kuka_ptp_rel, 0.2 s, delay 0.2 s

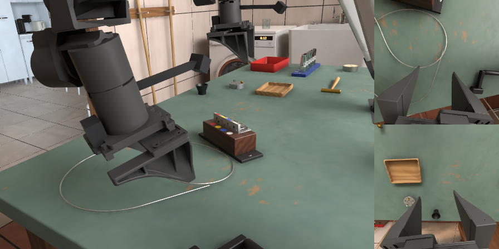R joints 1 29 68 87 90 -2, 398 -297 127, -7 -1 -100, -6 100 -1, 75. L joints 6 22 98 66 77 61, 369 190 53, -11 -22 -97, -83 56 -3, 75. Camera 175 524 259, 43 -83 -36, -90 -44 -5

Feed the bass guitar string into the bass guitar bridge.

L: PTP_REL {A1 -0.54, A2 2.84, A3 0.21, A4 -1.61, A5 0.53, A6 -2.54}
L: GRIP(12.1)
